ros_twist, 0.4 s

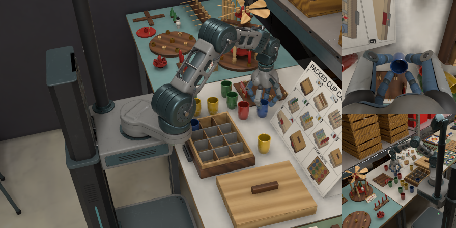R 577 67 76, 0 -1 -100, -71 70 0, 52, tips 0 -34 157, 35 0 157, 0 37 157, -34 0 158. Base. Camera -40 -1197 1142, 14 77 -63, 97 -24 -7

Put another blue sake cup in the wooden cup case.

twist: {linear: {x: -0.001, y: -0.001, z: -0.010}, angular: {x: 0.00, y: 0.00, z: 0.00}}
gripper: {position: 0.040}
thumb: {thumb_x: 0.000, thumb_y: 0.007, thumb_z: 0.000}
index: {index_x: -0.006, index_y: 0.000, index_z: 0.001}
middle: {middle_x: 0.000, middle_y: -0.011, middle_z: 0.000}
ring: {ring_x: 0.010, ring_y: 0.000, ring_z: -0.001}
cmd_vel: {linear: {x: 0.000, y: 0.000}, angular: {z: 0.000}}
